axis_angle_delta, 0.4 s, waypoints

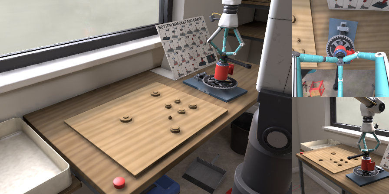R 281 -651 158, 0 0 -100, -69 -73 0, 17, tips 0 -14 165, 13 7 166, -14 8 167. Base. Camera 13 477 532, 46 -76 -46, -86 -52 0

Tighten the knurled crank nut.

position: 0.0 0.0 0.1; rotation: 0.01 0.00 -1.00 58.3; gripper: 0.3; thumb: 0.0 1.8 -1.1; index: -2.4 -1.3 -1.7; middle: 2.6 -1.4 -1.8
base: 0.0 0.0 0.0
